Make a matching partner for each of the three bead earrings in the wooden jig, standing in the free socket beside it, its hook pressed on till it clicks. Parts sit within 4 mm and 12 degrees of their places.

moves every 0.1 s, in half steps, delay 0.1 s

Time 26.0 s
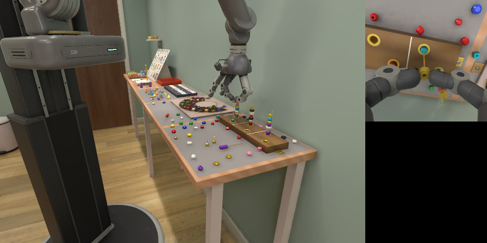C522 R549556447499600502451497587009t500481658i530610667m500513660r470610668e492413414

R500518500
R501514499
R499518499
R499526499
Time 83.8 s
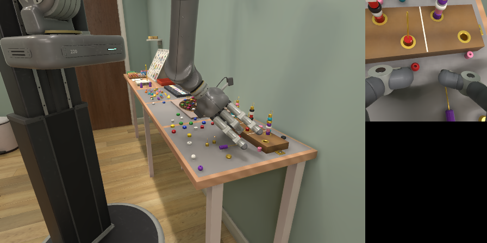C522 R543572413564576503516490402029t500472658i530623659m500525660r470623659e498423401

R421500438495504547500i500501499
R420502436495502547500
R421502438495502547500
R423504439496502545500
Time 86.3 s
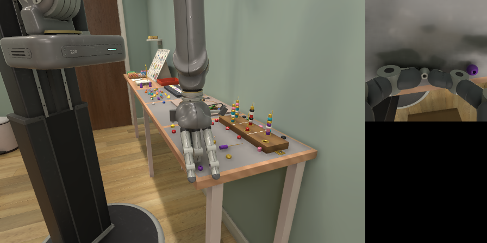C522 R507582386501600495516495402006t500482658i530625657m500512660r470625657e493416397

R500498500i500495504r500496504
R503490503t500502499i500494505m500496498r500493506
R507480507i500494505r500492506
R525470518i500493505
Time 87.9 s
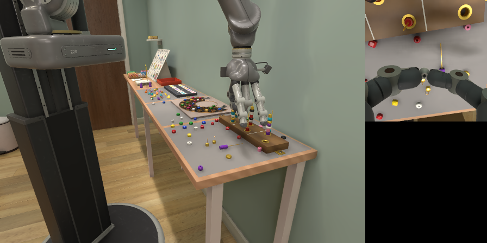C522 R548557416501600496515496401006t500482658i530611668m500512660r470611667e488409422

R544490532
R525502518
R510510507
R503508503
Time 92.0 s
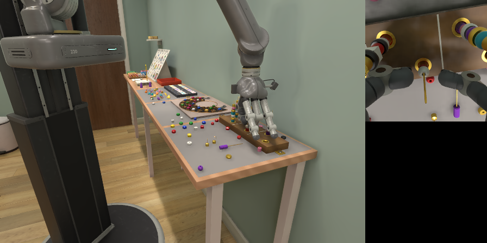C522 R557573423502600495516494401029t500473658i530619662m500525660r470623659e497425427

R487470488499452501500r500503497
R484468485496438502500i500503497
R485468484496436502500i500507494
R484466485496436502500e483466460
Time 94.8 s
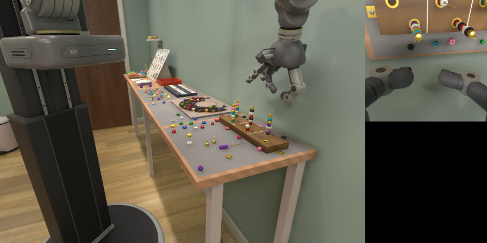C522 R579544417505598522466481592029t500473658i530625657m500525660r470622659e493429372

R536576509
R524600503
R517606499499500499500
R511596500
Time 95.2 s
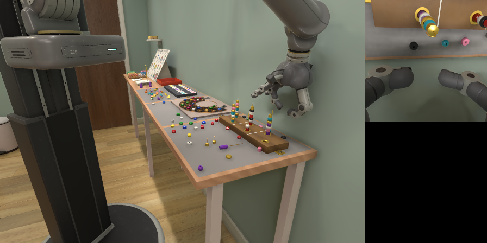C522 R586561418504597522463481591029t500473658i530625657m500525660r470622659e500444376

R506578500
R504556498
R504534498
R501518501
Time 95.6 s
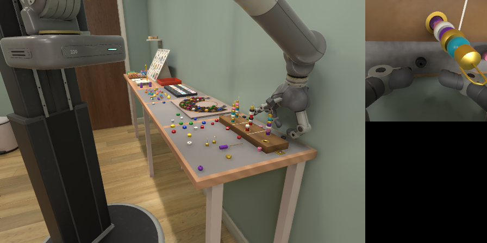C522 R588577418504598522462482591029t500473658i530625657m500525660r470622659e504457379

hold
hold
hold
hold
R500506497t500505500m500495500r500502498
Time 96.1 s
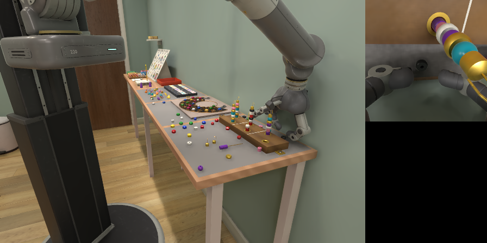C522 R588578418505598522462482591029t500473658i530625657m500525660r470622659e504459379

R501514499
R500520500m500495500
R500520500t500504500m500495500r500503497e500522494
R501512499m500495500e500514497
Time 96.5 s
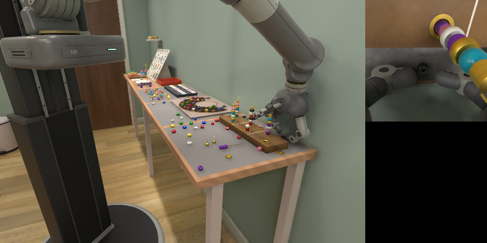C522 R588581418505598522462482591021t500477658i530625657m500521660r470621660e505461379

R501506499t500503500m500495500e499506499
R499502501t500503500m500495500e499500499
Rt500504500m500495500
Rt500504500m500495500
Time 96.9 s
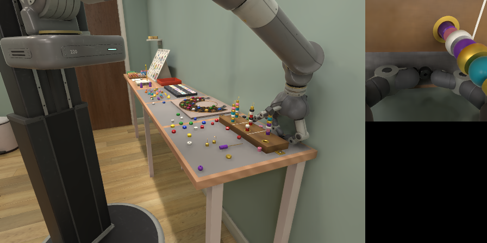C522 R588582418505598521462482591012t500480658i530625657m500515660r470621660e505463379

Rt500504500m500495500
R500502500t500500499i500499501m500497498r500503497
Rt500500498i500496504m500496497r500499500
Ri500494505r500498501
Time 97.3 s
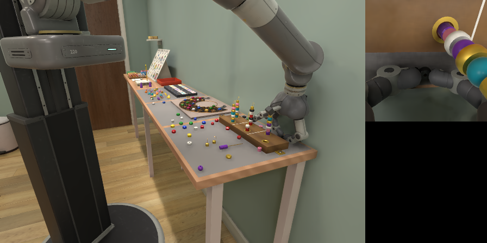C522 R588582418505598521462482591009t500481658i530625657m500514661r470621661e505463379

Rt500501499i500494505r500498501
R500498500i500495504m500497498r500501499
R500488500i500494504r500503498
R499474499
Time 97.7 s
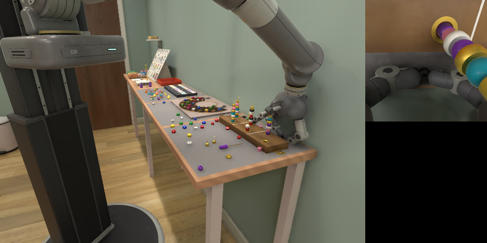C522 R588582418505598522463482591009t500480658i530619662m500513660r470613667e505463379

R499450499i500495504
R501426499i500496503r500502498
R501408499
R497402500
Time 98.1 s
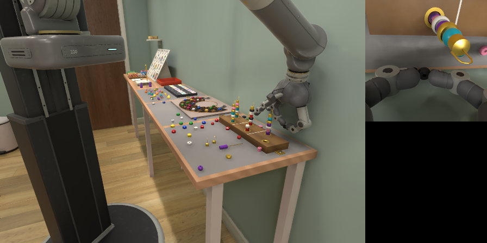C522 R588570418505598521462482591009t500480658i530613667m500513660r470615665e503455377

R483404503497500500500
R465414508496500499500
R437446512494500500500
R411480516493500502500
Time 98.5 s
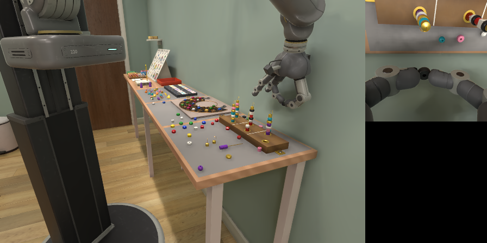C522 R583550419507598519462485591009t500480658i530611668m500513660r470612667e498437376

R404506517492500500500
R410516517493500499500
R426520515494500500500e482468502
R445522509e492482503
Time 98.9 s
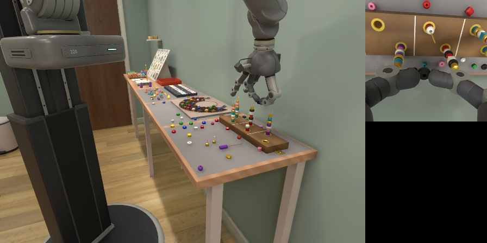C522 R563551423508599513463490592009t500480658i530611668m500513660r470612667e491422376

R470522505499500501500e500494506
R489518503e504504504
R496510502e501504501
Re500502500
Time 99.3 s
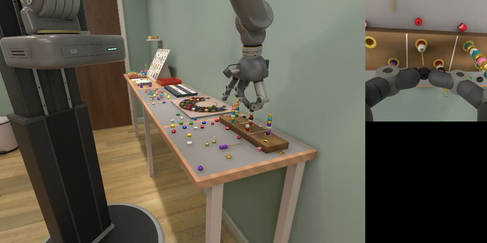C522 R557556424507599512463491592009t500480658i530611668m500513660r470612667e490420377

hold
hold
R500508500
R500516500
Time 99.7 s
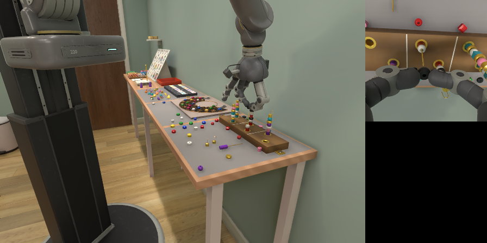C522 R557556424507599512463491592009t500480658i530611668m500513660r470612667e490420377

R500516500
R500514500
R500516500
R500518500
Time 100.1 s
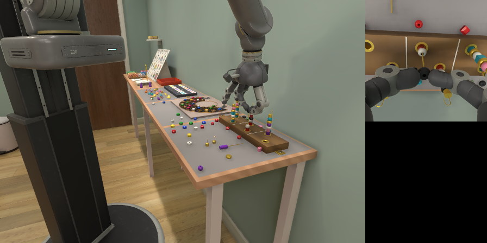C522 R557559424507599512463491592009t500480658i530611668m500513660r470612667e492422377

R500524500499500499500
R500532500
R500536500
R500534500
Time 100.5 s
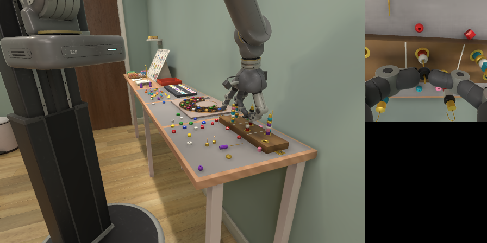C522 R557566424507599512463492592009t500480658i530611668m500513660r470612667e494426378

R500526500
R497516500
R500506500
R500502500
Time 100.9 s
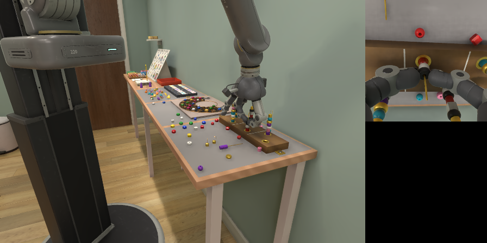C522 R557571424507599512463492592009t500480658i530611668m500513660r470612667e496429379

hold
hold
hold
Rm500498499
